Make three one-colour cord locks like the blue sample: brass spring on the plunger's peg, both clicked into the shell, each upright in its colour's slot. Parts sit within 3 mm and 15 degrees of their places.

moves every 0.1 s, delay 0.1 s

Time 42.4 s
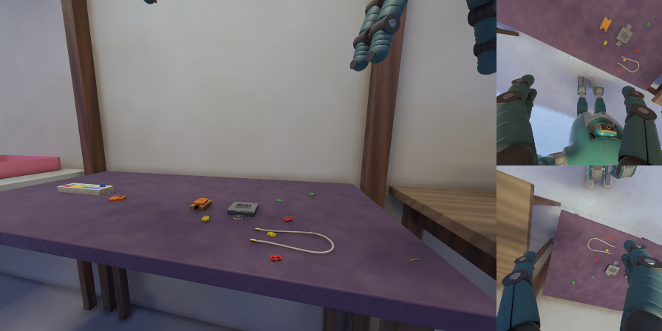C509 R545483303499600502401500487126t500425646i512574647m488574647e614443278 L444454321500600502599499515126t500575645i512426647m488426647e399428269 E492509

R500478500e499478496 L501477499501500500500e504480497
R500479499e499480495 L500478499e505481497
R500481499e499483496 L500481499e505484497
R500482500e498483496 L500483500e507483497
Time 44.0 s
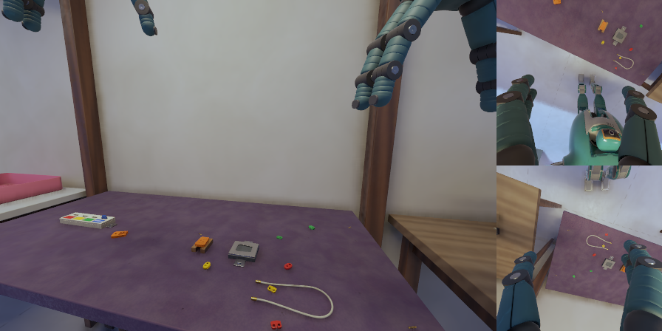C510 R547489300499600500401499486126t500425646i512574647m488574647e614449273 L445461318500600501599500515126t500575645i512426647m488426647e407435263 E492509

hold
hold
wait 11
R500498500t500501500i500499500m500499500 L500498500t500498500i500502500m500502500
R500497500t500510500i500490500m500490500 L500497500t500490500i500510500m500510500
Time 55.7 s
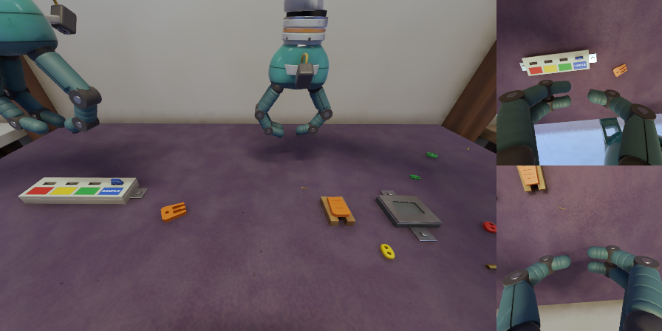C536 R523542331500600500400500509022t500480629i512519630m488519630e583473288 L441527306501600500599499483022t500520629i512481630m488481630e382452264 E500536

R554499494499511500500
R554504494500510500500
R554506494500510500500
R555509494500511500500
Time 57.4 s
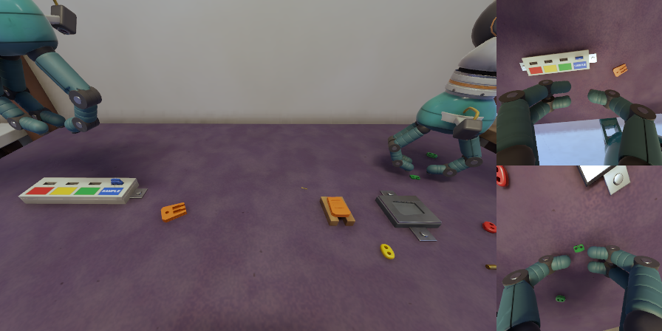C536 R585558324500600500412500548022t500480629i512519630m488519630e621474264 L441527306500600500599500483022t500520629i512481630m488481630e382452264 E500536

R499500499500501500500
R500502499
R500505499
R500506500
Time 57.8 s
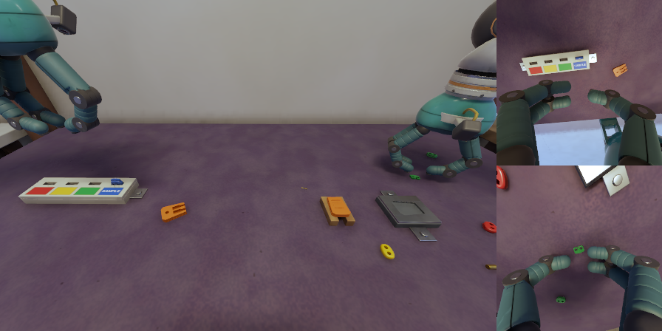C536 R584558323500600500413500549022t500480629i512519630m488519630e621475263 L441527306500600500599500483022t500520629i512481630m488481630e382452264 E500536

R500506500
R500506500
R500506500
R501506500
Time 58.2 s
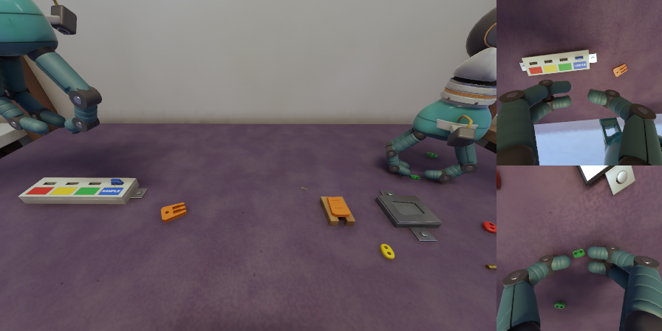C536 R584561323500600500413500549022t500480629i512519630m488519630e620476264 L441527306500600500599500483022t500520629i512481630m488481630e382452264 E500536

R500500500
Rt500500501
hold
hold
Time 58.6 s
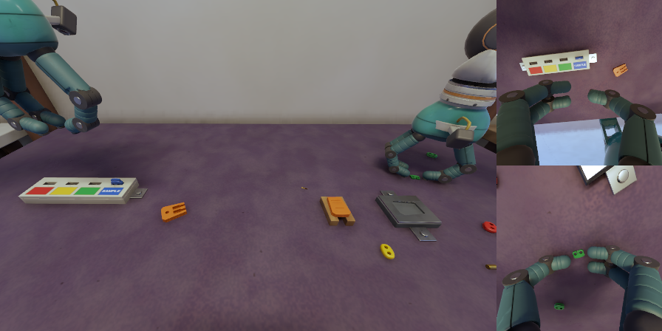C536 R584561323500600500413500549022t500480629i512519630m488519630e620476264 L441528306500600500599500483022t500520629i512481630m488481630e382452264 E500536

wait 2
Rt500501500
Rt500505500i500496500m500496500
hold
R501500500i500495500m500495500
Rt500503500i500495500m500495500
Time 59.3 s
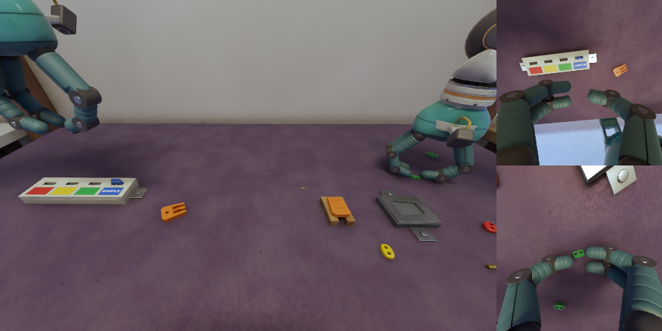C536 R584561323500600500413500549015t500484629i512516630m488516630e620476264 L441527306500600500599500483022t500520629i512481630m488481630e382452264 E500536

Ri500496500m500496500
Rt500503500i500495500m500495500
Rt500501500i500499500
R500501500t500500499i500499499m500500499
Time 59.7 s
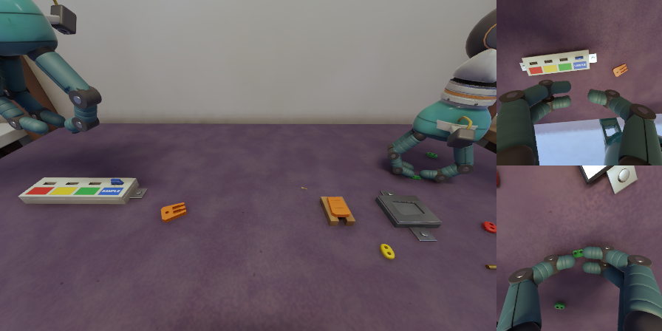C536 R584561323500600500413500549009t500486630i512513631m488511630e620476264 L441527306500600500599500483022t500520629i512481630m488481630e382452264 E500536

Rt500502498i500498498m500500499
hold
Rt500503499i500496499m500498500
R500500500
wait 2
R500499500
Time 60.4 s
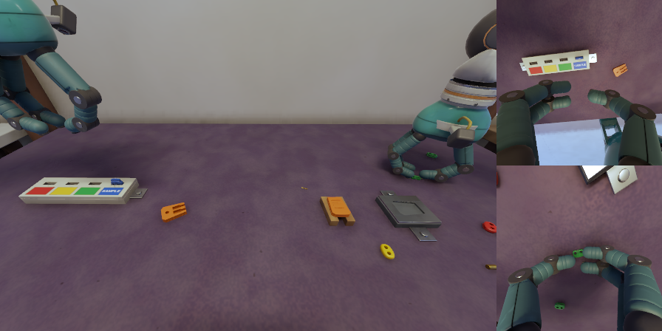C536 R584561323500600500413500549008t500486629i512513631m488509630e620476264 L441527306500600500599500483022t500520629i512481630m488481630e382452264 E500536

R500494500
R500487500
R500475501
R500468501
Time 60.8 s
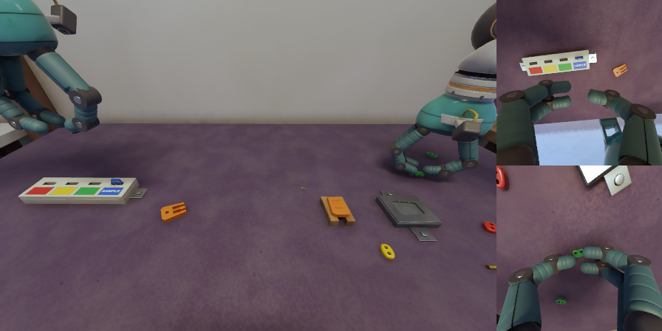C536 R585557323500600500413500549007t500486629i512513631m488509629e621475263 L441527306500600500599500483022t500520629i512481630m488481630e382452264 E500536

R500476500
R500492499499499500500
hold
hold
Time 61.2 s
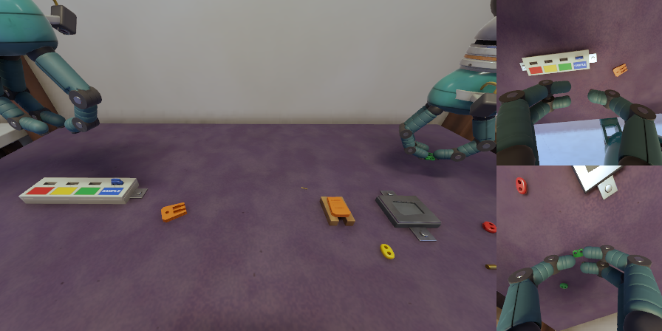C536 R584550323500600500413500548007t500486629i512513631m488509629e622471263 L441527306500600500599500483022t500520629i512481630m488481630e382452264 E500536

hold
B500498500
R500500500 B500494500
B500490500
Rt500503499i500495498 B500485500
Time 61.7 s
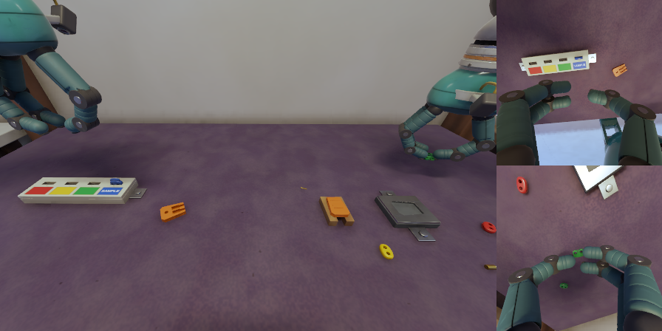C536 R585549323500600500412500548007t500486629i512513631m488509629e623471263 L442527306501600500599499483022t500520629i512481630m488481630e383452264 E500536

B500481500
B500477501
B500474501
B500471500
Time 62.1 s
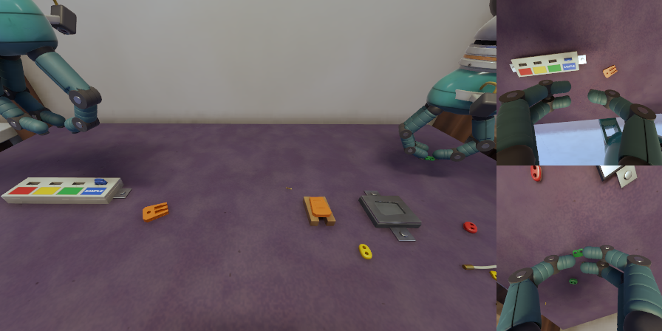C536 R584550326500600500411500546007t500486630i512512631m488509629e623471266 L441528305501600500599499485022t500520629i512481630m488481630e383452262 E500536

B500469500
B500466500
B500464501
B500463501
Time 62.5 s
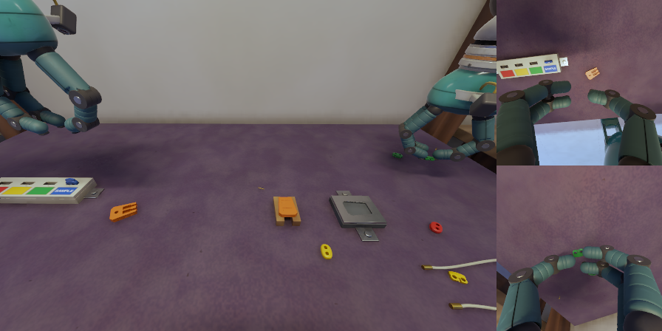C536 R585548325500600500412500548007t500486630i512512631m488509629e623469264 L442526307501600500599499483022t500520629i512481630m488481630e383450265 E500536

B500462501
B499462500
B499462500
B500462500
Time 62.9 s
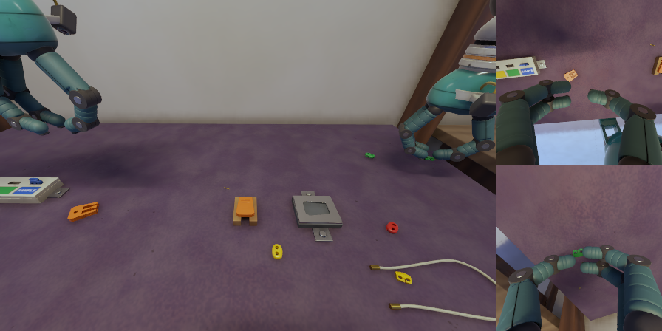C536 R587549323500600500413500549007t500486630i512512631m488509629e624470262 L444527306500600500598499483022t500520629i512481630m488481630e384452264 E500536

B500463501
B500465501
B500467500
B500469500
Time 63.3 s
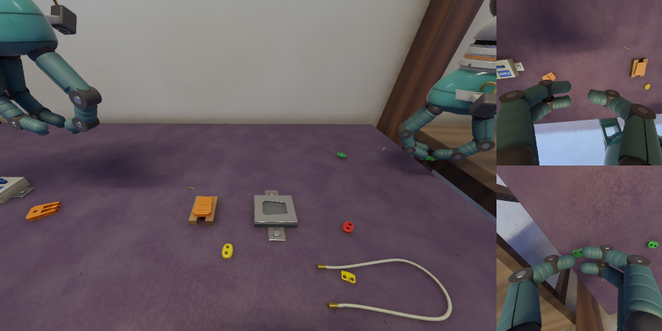C536 R586548324500600500413500549007t500486630i512512631m488509629e623469263 L443526307500600500598500483022t500520629i512481630m488481630e383450266 E500536

B500472500
B500475501
B500479501
B500482500
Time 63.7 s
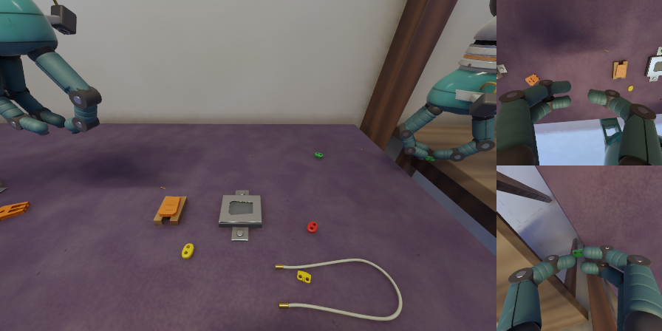C536 R585551323500600500412500548007t500486630i512512631m488509629e623472263 L442529305500600500599500483022t500520629i512481630m488481630e383454263 E500536

B500486500
B500490500
hold
hold
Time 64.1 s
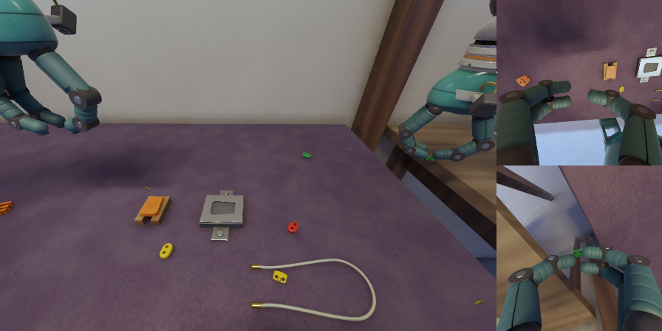C536 R582548322500600500413500549007t500486630i512512631m488509629e619469261 L439526306500600500598500482022t500520629i512481630m488481630e379451264 E500536

Ri500494497m500499500
hold
hold
hold
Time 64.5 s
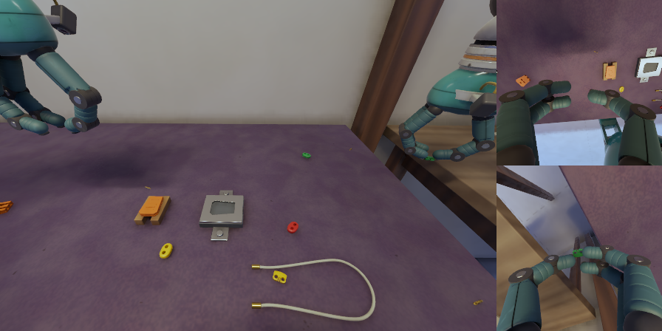C536 R582548322500600500413500549007t500486630i512512631m488508629e619469261 L438526306500600500598499482022t500520629i512481630m488481630e379451264 E500536

hold
hold
R500497500
R500493501
R498488505
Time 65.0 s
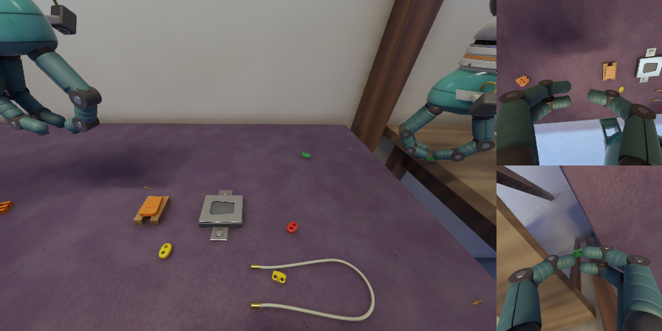C536 R582548322500600500413500549007t500486630i512512631m488508629e619469261 L438526306500600500598500482022t500520629i512481630m488481630e379451264 E500536

R496486511
R491486523
R487489535
R485497543
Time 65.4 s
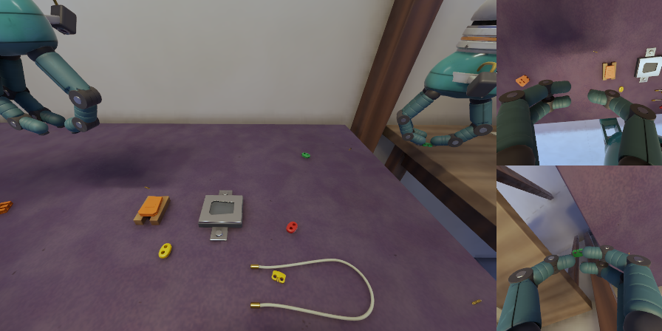C536 R580543328500600500413500549007t500486630i512512631m488508629e616468265 L438526306500600500598500482022t500520629i512481630m488481630e379451264 E500536

R484505546
R483512545
R484516543
R487519535501500500500
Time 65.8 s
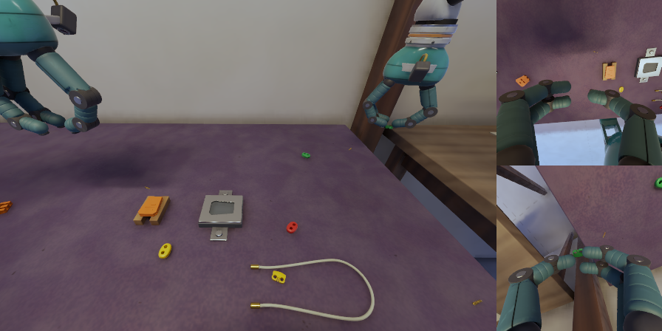C536 R573544347500600499413500549007t500486630i512512631m488508629e599473278 L438526306500600500598500482022t500520629i512481630m488481630e379451264 E500536

R490520527
R493521520
R495520514
R498518508
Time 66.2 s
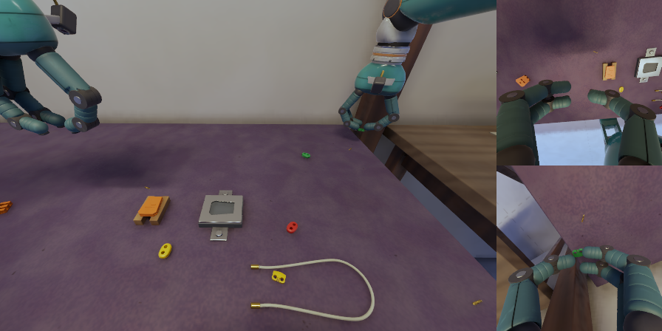C536 R569552359499600499413500549007t500486630i512512631m488508629e577479287 L438526306500600500598500482022t500520629i512481630m488481630e379451264 E500536

R500511503
hold
R501501500
R501501500
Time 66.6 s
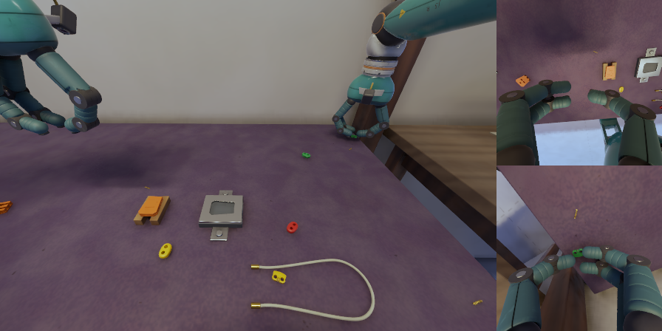C536 R568557361500600500413500549007t500486630i512512631m488508629e566482288 L439526306500600500598500482022t500520629i512481630m488481630e379451264 E500536

hold
hold
R500494500
R500486500
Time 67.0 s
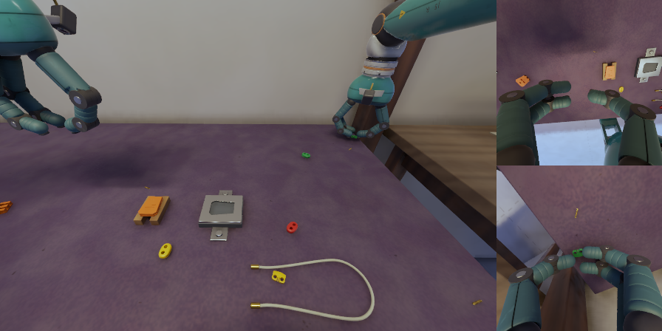C536 R568557361500600500413500549007t500486630i512512631m488508629e566482288 L438526306500600500598500482022t500520629i512481630m488481630e379451264 E500536

R501474500
R500468500
R500476500
hold
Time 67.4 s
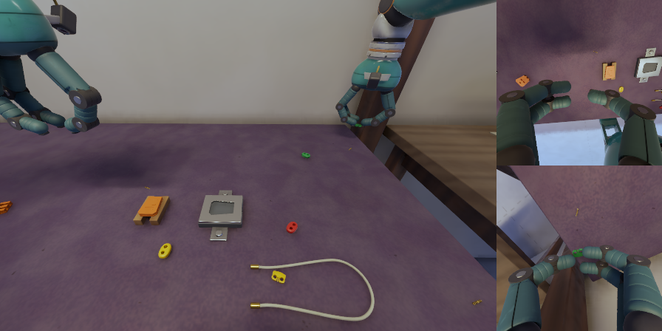C536 R568547361500600500413500549007t500486630i512512631m488508629e575476288 L438526306500600500598500482022t500520629i512481630m488481630e379451264 E500536

hold
R500500500
hold
hold
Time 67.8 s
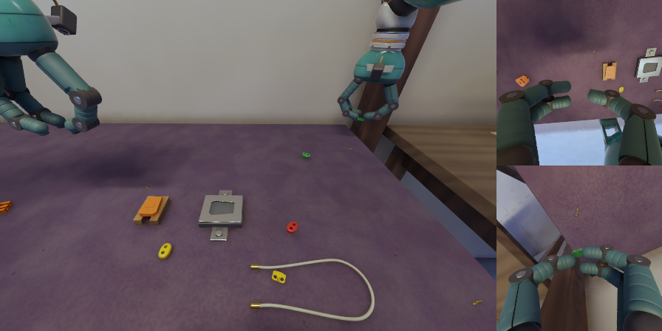C536 R568545361500600500413500549007t500486630i512512631m488508629e576475287 L438526306500600500598499482022t500520629i512481630m488481630e379451264 E500536

hold
B500503500
B500508500
B500515500
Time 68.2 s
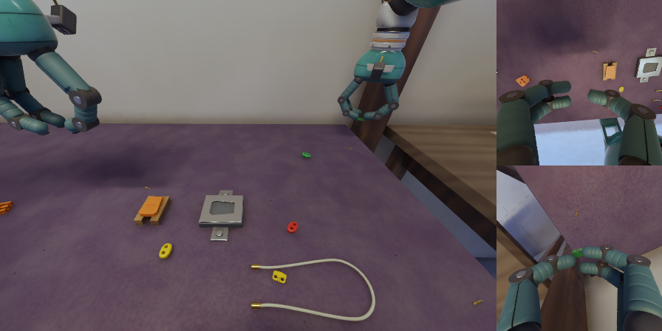C536 R568545361500600500413500549007t500486630i512512631m488508629e575475287 L438526306500600500598500482022t500520629i512481630m488481630e379451264 E500536

B499521500
B499525500
B499529500
B500533500
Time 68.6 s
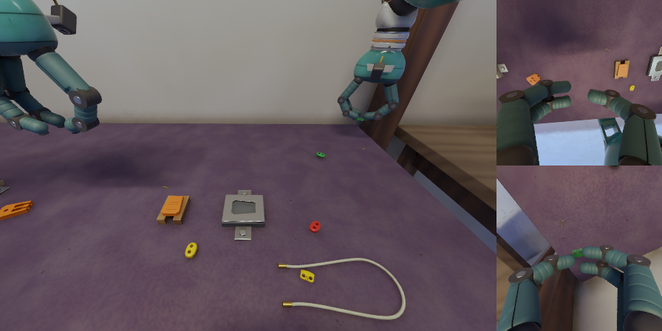C536 R569546361500600500412500548007t500486630i512512631m488508629e579476288 L440527305500600500599500483022t500520629i512481630m488481630e383452263 E500536

B499535501
B499536501
B499536500
B499535500
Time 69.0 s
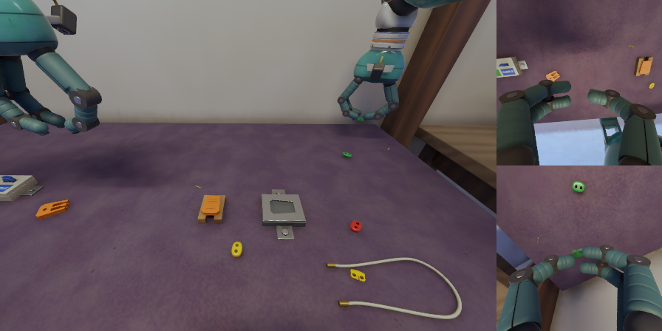C536 R568542363500600500413500549007t500486630i512512631m488508629e578472290 L439523308500600500598499482022t500520629i512481630m488481630e381447267 E500536

B499533500
B500530500
B500526500
B500521500
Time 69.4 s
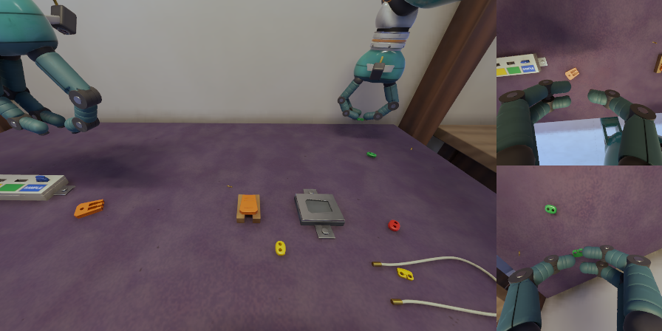C536 R567547365500600500412500547007t500486630i512512631m488508629e578477292 L439528307501600500599499485022t500520629i512481630m488481630e382453264 E500536

B499516500
B499510500
B500504501
hold
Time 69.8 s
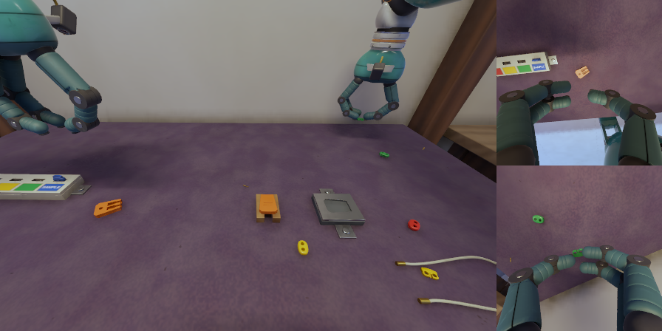C536 R569545363500600500413500548007t500486630i512512631m488508629e578475290 L440526307501600500599499483022t500520629i512481630m488481630e381451266 E500536

hold
hold
hold
hold
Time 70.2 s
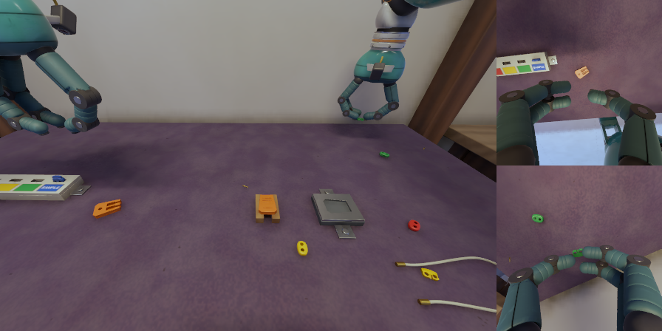C536 R569545363500600500413500548007t500486630i512512631m488508629e577475290 L440526307500600500599500483022t500520629i512481630m488481630e380451265 E500536

hold
hold
B503502500
B512507500
B522512500
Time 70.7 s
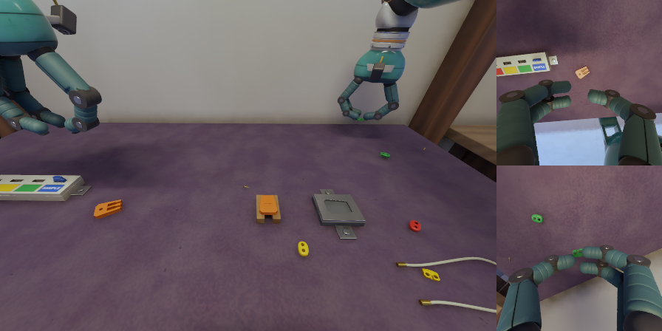C536 R569545364500600500413500548007t500486630i512512631m488508629e577475290 L440526308500600500599500483022t500520629i512481630m488481630e380451266 E500536

B526513500
B519510500
hold
hold
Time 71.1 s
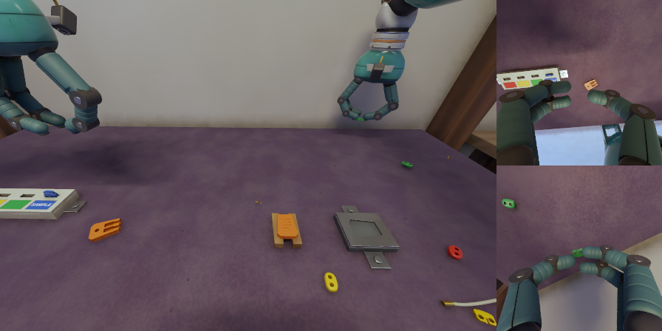C536 R572546364500600499412500548007t500486630i512512631m488508629e581475289 L443527308501600499599499483022t500520629i512481630m488481630e385451265 E500536

hold
hold
hold
hold
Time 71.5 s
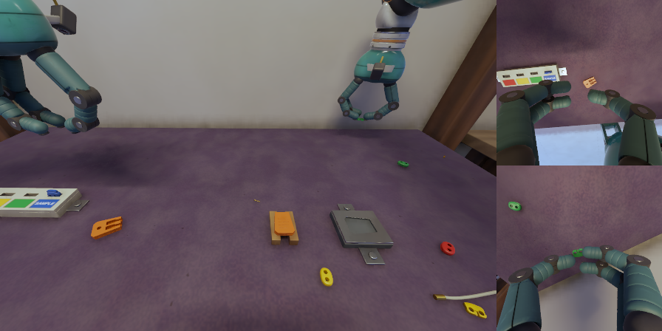C536 R570545363500600500412500548007t500486630i512512631m488508629e578475290 L441526306500600500599500483022t500520629i512481630m488481630e382451264 E500536

hold
hold
hold
hold
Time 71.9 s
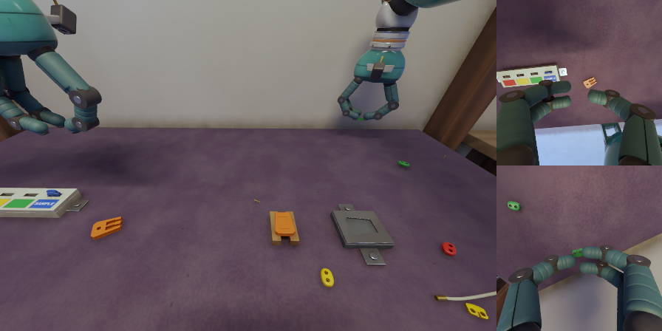C536 R570545363500600500412500548007t500486630i512512631m488508629e578475289 L441526306500600500599500483022t500520629i512481630m488481630e382451264 E500536

R500496500
R502492499
R507488498500502500500
R514487495500504500500
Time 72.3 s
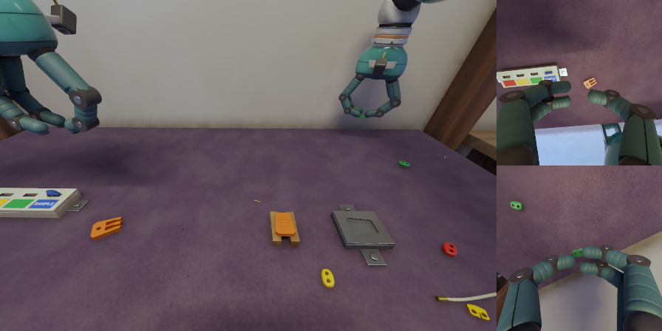C536 R571543362500600500412500548007t500486630i512512631m488508629e580474289 L441526306500600500599500483022t500520629i512481630m488481630e382451264 E500536

R527488491500508500500
R538493487500511500500
R546500484500513500500
R549506483500514500500
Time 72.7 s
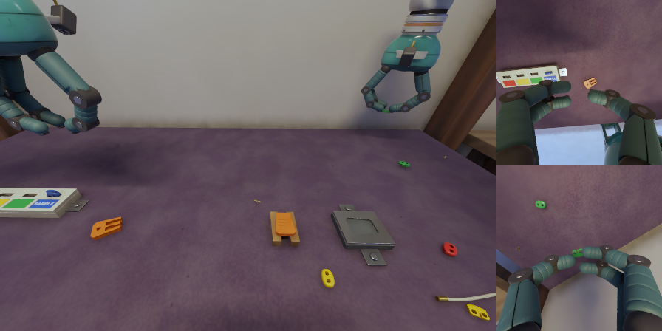C536 R583539358500600500419500559007t500486630i512512631m488508629e592471285 L441526306501600500599499483022t500520629i512481630m488481630e382451264 E500536

R549512483499514500500
R548516484499513501500
R546521484500513500500
R543524485500512500500
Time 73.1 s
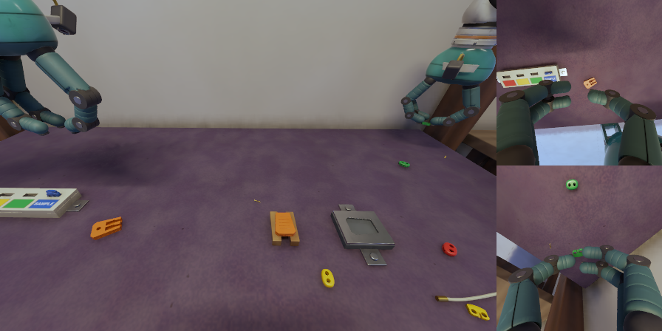C536 R604545351500600500433500574007t500486630i512512631m488508629e605473278 L441526306501600500599499483022t500520629i512481630m488481630e382451264 E500536

R534526488500510500500
R525526492500507500500
R513522496500504500500
R506516498
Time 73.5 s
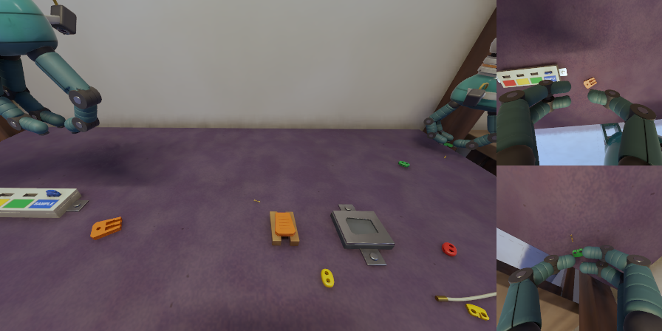C536 R618555346500600500444500583007t500486630i512512631m488508629e609478275 L441526306500600500599500483022t500520629i512481630m488481630e382451264 E500536

R502508499
hold
hold
R499500500500501499500 L500500500
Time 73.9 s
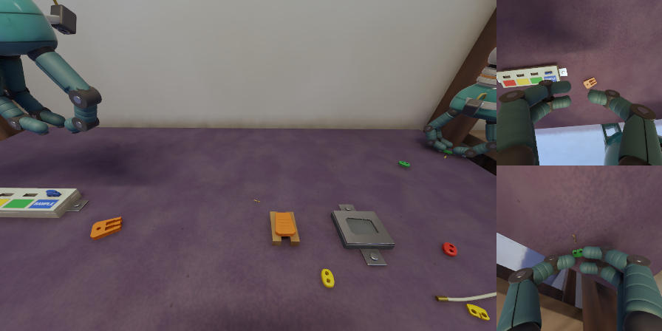C536 R619558346500600500444500583007t500486630i512512631m488508629e608481275 L441526306500600500599500483022t500520629i512481630m488481630e382451264 E500536

R499500498500502499500
R499501497500502500500
R499503498
R499505499500501500500
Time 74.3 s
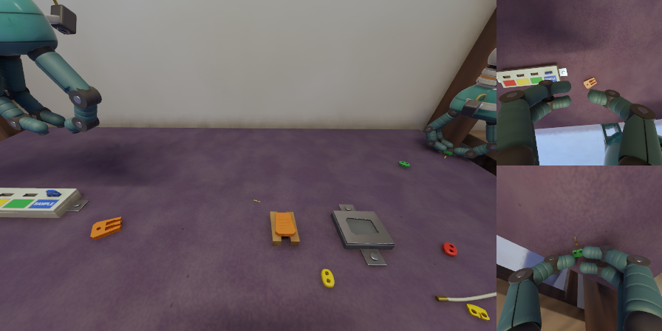C536 R618559345500600500446500584007t500486630i512512631m488508629e609480274 L441526306500600500599500483022t500520629i512481630m488481630e382451264 E500536

R500506500
R500506500
R500500500
hold
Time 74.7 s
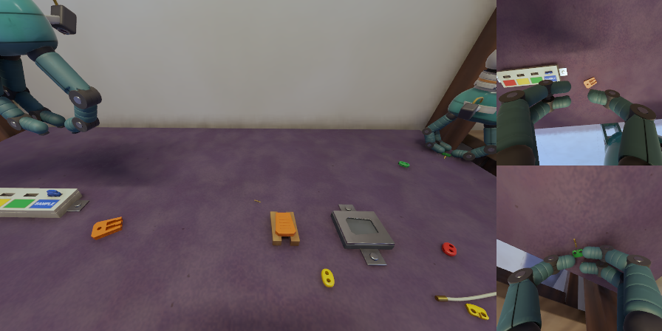C536 R618560345500600500447500585007t500486630i512512631m488508629e608481274 L441526306501600500599499483022t500520629i512481630m488481630e382451264 E500536

hold
hold
hold
hold
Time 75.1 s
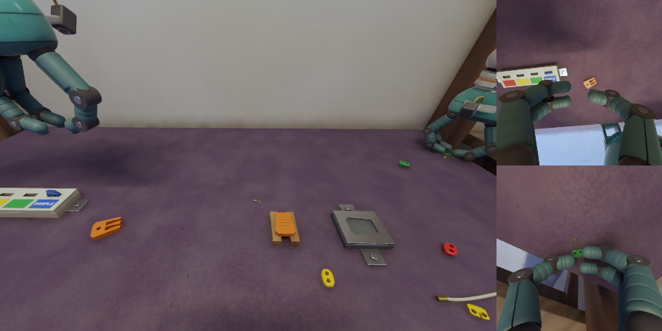C536 R618560345500600500447500584007t500486630i512512631m488508629e609481274 L441526306500600500599500483022t500520629i512481630m488481630e382451264 E500536

R499500500500498500500
R498500499500497500500
R498500498
hold
